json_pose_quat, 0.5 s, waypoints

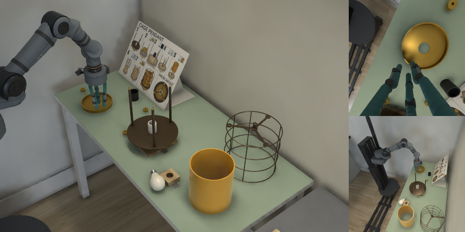R 613 62 57, 1 1 -100, 29 96 1, 30. Base. Camera -101 -1484 1333, 46 62 -63, 80 -60 -1
{"arm": {"position": [0.613, 0.062, 0.057], "rotation": [0.005, 0.145, 0.989, 0.004], "gripper": 0.030}, "base": [0.000, 0.000, 0.000]}

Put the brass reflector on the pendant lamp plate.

{"arm": {"position": [0.613, 0.066, 0.018], "rotation": [0.007, 0.150, 0.989, 0.002], "gripper": 0.018}}
